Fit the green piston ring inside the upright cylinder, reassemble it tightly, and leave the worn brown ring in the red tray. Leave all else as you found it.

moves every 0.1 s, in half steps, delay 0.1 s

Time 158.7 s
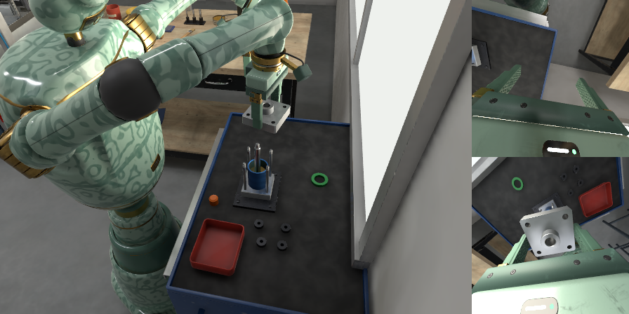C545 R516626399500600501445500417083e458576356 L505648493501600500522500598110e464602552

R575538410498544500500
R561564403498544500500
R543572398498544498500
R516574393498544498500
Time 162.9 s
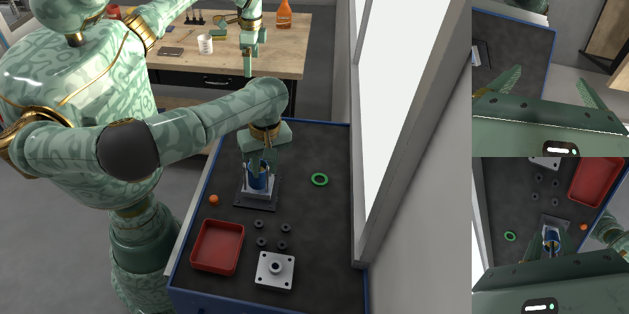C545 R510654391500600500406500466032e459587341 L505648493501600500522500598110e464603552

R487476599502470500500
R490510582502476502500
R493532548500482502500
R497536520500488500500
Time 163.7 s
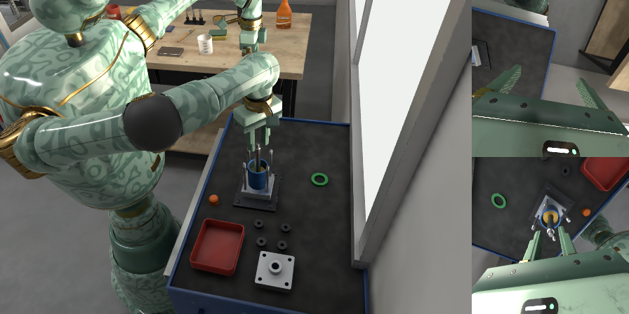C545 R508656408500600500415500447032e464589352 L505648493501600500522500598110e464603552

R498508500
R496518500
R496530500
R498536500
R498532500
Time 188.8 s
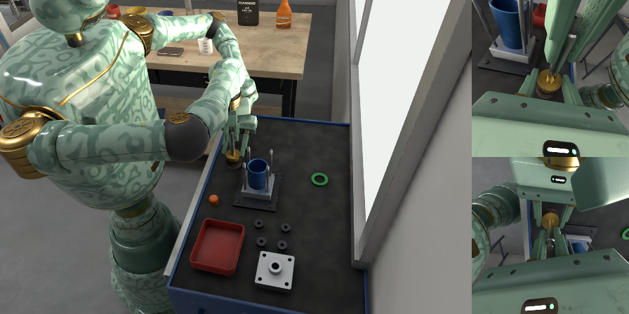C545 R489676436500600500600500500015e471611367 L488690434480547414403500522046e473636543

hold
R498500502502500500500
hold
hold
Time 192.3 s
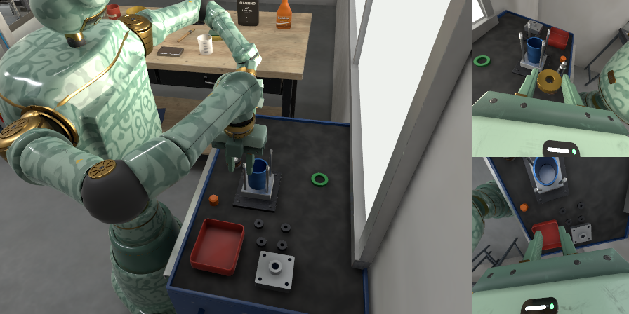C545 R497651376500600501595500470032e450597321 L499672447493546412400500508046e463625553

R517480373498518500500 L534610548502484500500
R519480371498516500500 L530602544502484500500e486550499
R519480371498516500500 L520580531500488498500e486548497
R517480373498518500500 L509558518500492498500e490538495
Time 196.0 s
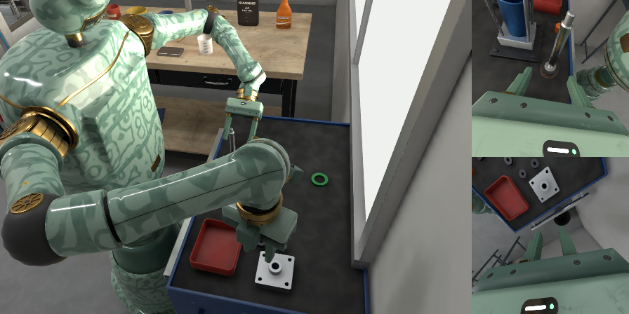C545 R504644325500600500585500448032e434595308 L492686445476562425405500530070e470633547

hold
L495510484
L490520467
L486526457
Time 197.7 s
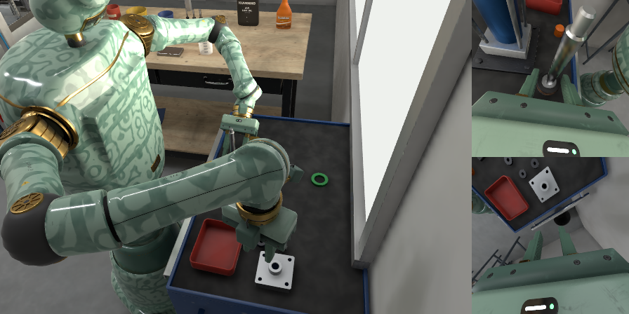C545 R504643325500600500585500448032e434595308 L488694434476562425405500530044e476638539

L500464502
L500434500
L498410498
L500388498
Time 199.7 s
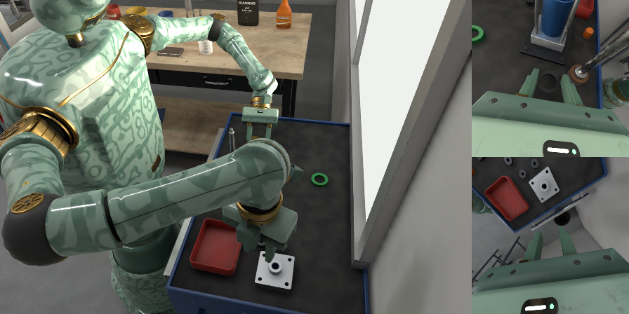C545 R504643325500600500585500448032e434595308 L508695441488562422401499514044e475638540

L498528500500498498500
L500514500
hold
hold
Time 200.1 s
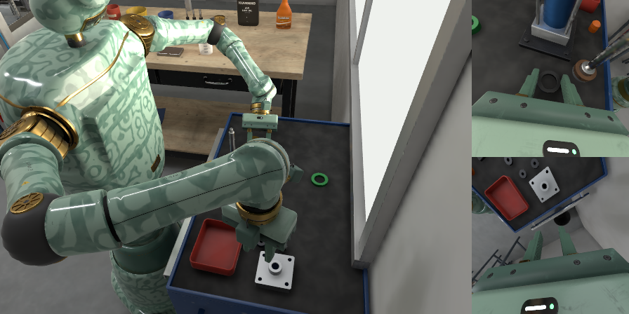C545 R504643325500600500585500448032e434595308 L508698441490561422401500513044e475640540

hold
L500500500500500500500
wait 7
L500500500500500500526
hold
hold
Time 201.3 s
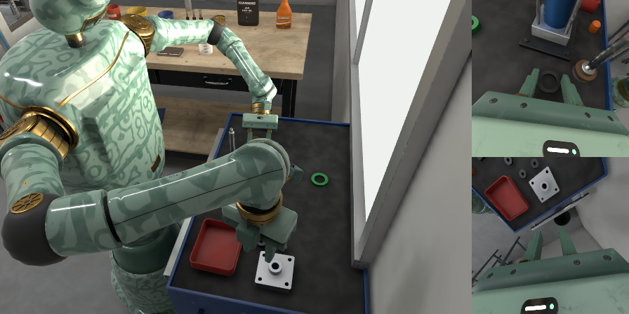C545 R504643325500600500585500448032e434595308 L508698441490561422401500513059e475640540

hold
L498498500
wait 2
L498496502
L490484503502502500500
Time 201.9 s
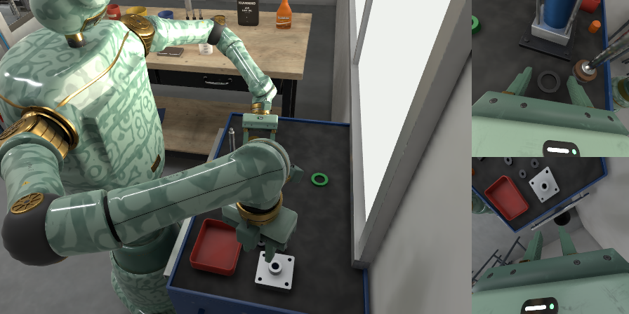C545 R504644325500600500585500448032e434595308 L508698441490561422401500513070e474640540

L478472507502506500500
L447462515504508498500
L423462522504510498500
L425468520504510500500
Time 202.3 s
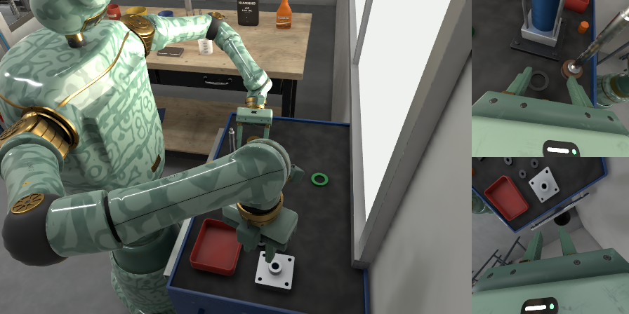C545 R504644325500600500585500448032e434595308 L499691444486564424402501518070e471635545

L445482515502508500500
L472490507
hold
L498498500500502502500
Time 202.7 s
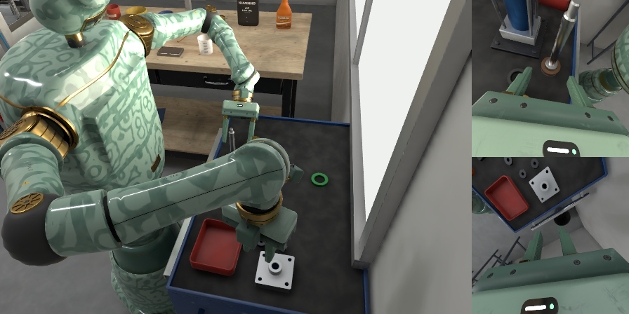C545 R504644325500600500585500448032e434595308 L491689446484564425402500521070e468633549

hold
hold
L495510484
L492520468
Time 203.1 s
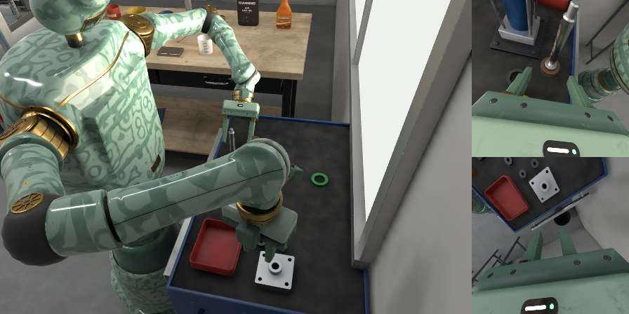C545 R504643325500600500585500448032e434595308 L491689445483564425402500522070e469633548

L490528455
L488530453
L488524459
L491514472
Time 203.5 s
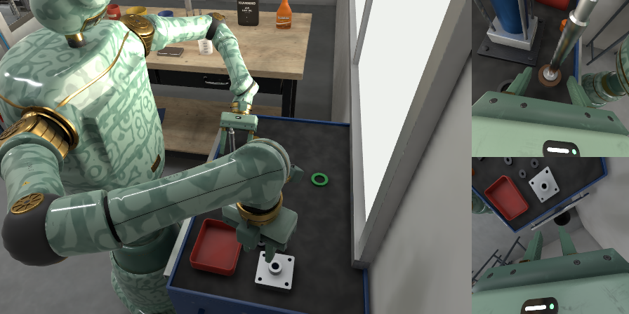C545 R504644325500600500585500448032e434595308 L489695436483564425402499522070e474638541

L497508486
hold
hold
L498498502500500498467
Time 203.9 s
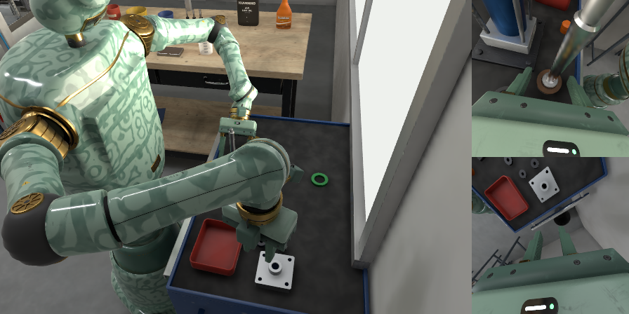C545 R504643325500600500585500448032e434595308 L489696434483564425402500522070e475639540

hold
L500498500500500500500
hold
hold
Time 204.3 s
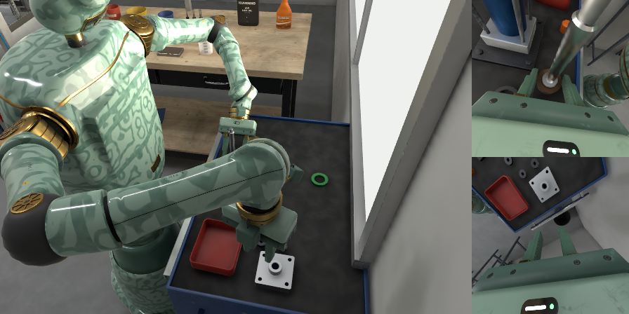C545 R504643325500600500585500448032e434595308 L489696434483564425402500522048e475639540

hold
L498484500
L498468500
L500450500
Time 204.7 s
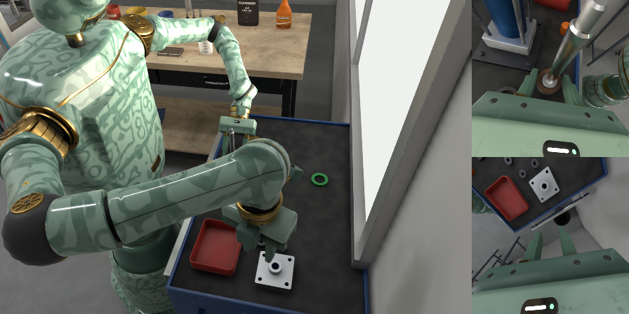C545 R504644325500600500585500448032e434595308 L488693434483564425402500522048e475637541

L500436500
L500410500
L500388500
L498374500
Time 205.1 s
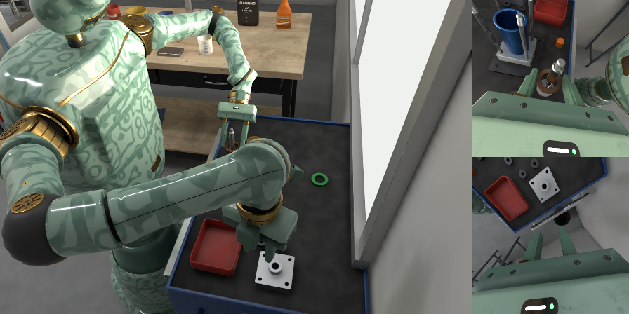C545 R504644325500600500585500448032e434595308 L489675434484564425402500522048e475629543

L498372498500502500500
L498370492502504500500e512436493
L497372482504506500500
L492388456504506500500
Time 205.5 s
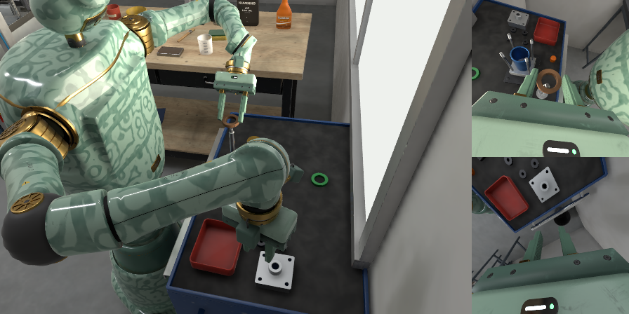C545 R504643325500600500585500448032e434595308 L488649432482566427403500524048e477616542

L490416429504506500500
L487464401502506498500e559460409
L484510387502506498500e555454397
Re500500500 L484548385502506498500e546446388
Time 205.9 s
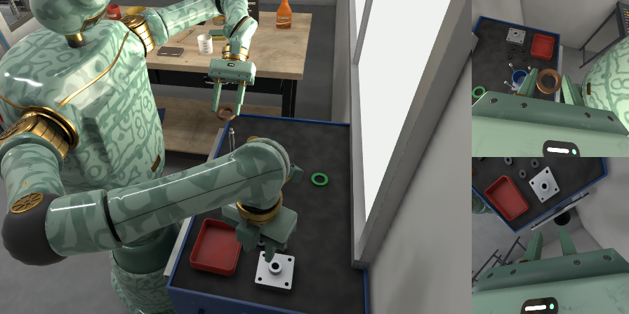C545 R504644325500600500585500448032e434595308 L486640414479568430404499528048e488606524

L486568391504504498500e534444382
L487582397504504498500e526458377
L489586401504504496500e519472375
L489588405502504496500e514504377
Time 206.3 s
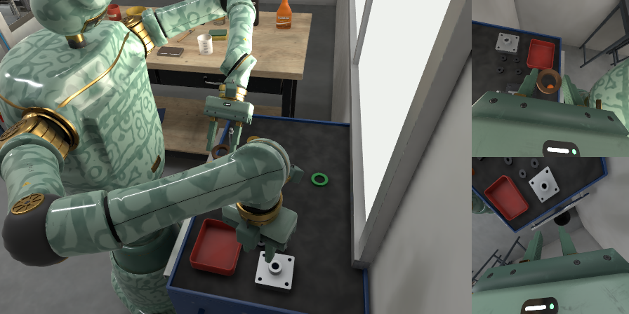C545 R504643325500600500585499448032e434595308 L483655392476571433405499532048e494597498

L487590405502504496500e512534384
L487588403502506496500
L487588405504506496500
L487584409504504498500
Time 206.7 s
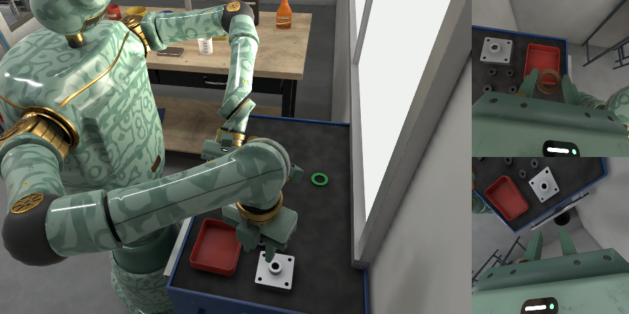C545 R504644325500600500585500448032e434595308 L480673372475573437407500537048e496607474

L488574419502504498500
L491556439
L494540460500502498500
L499522482
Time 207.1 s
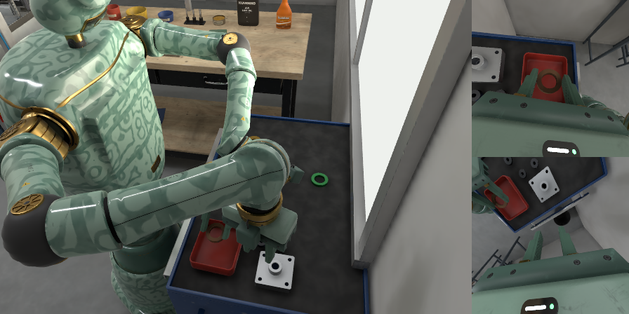C545 R504644325500600500585500448032e434595308 L478685358474574438408499539048e492619460

hold
hold
hold
L500516500
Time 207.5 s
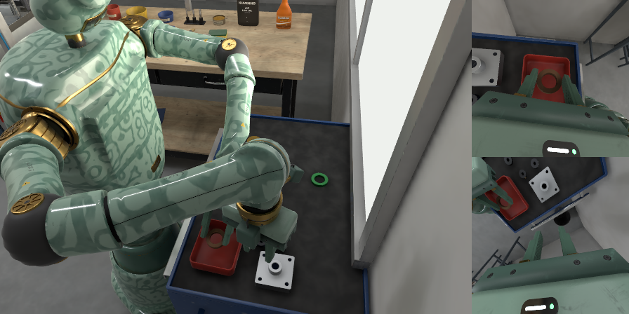C545 R504643325500600500585500448032e434595308 L478686358474574438408500539048e492620459

L502532500
L500544500
L500544500
L500536500
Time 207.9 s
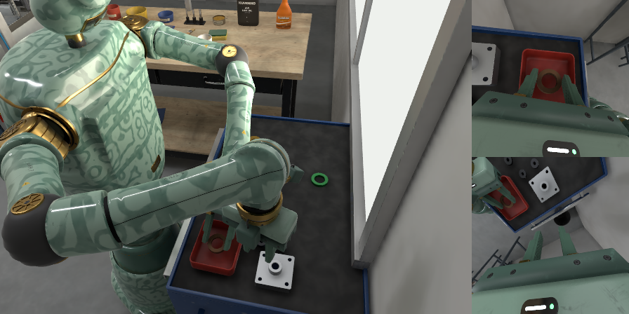C545 R504644325500600500585500448032e434595308 L479694357474574439408500539048e491626458

L500522500
L500510500
hold
hold
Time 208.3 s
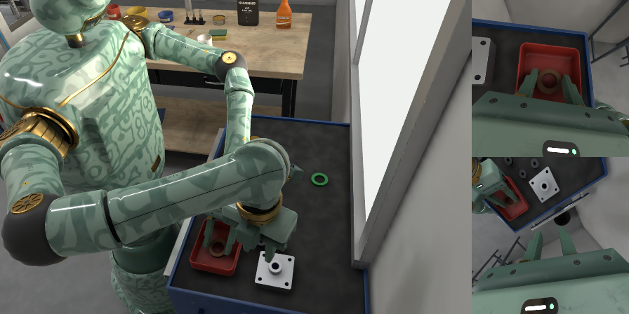C545 R504643325500600500585500448032e434595308 L479697357474574438408500539048e490629458

hold
L500500500500500500500
hold
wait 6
L500500500500500500514
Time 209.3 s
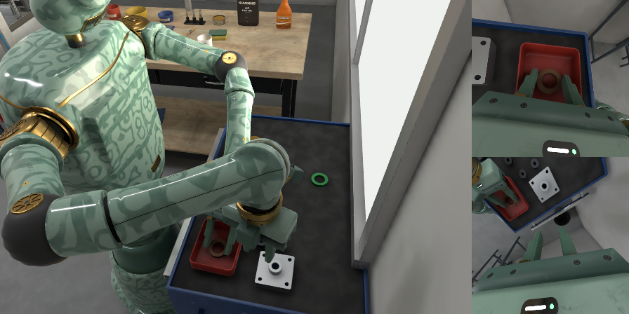C545 R504643325500600500585500448032e434595308 L479697357474574438408500539048e490629458

hold
hold
L498498500
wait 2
L500496502
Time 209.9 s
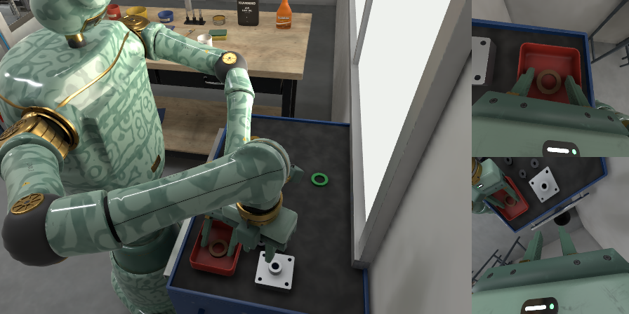C545 R504643325500600500585500448032e434595308 L479697357474574438408500539062e490629458

L500482502
L500460502502498498500
L504428504500496500500
L511406511498494500500
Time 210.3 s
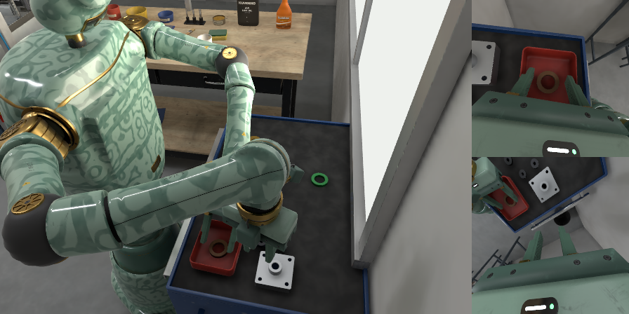C545 R504644325500600500585500448032e434595308 L479689357475574438407500537062e492622459

L537402528496490502500
L564410547496486502510
L585430563496484502500
L594448571494484502500
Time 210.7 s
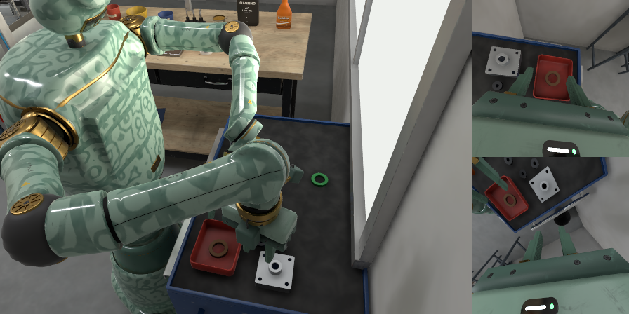C545 R504644325500600500585500448032e434595308 L491671366481572434404500529072e495610472

L598462575494484502500
L600472577496484502500
L602478577496484502500
L604484578494484502500
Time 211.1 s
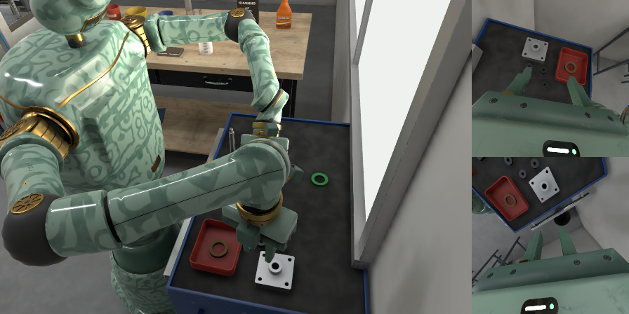C545 R504644325500600500585500448032e434595308 L512664382488569429401500517072e497612489

L604492578494482502500e499518556
L604502580494482500500e497518548
L602516577496484500500
L598532575496484500500
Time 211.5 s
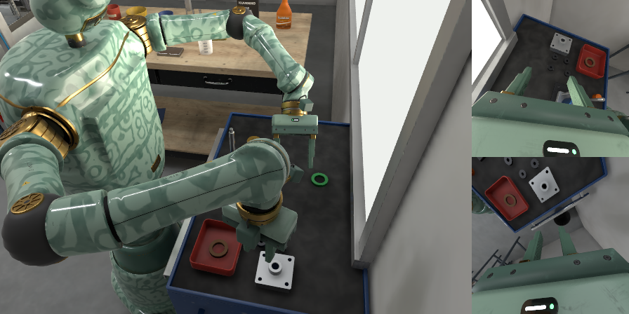C545 R504643325500600500585500448032e434595308 L534664398496566425400500505072e497617499

L591554567494482500500
L579576558494482500500
L556592543494484498500e490578503
L535596526496486498500
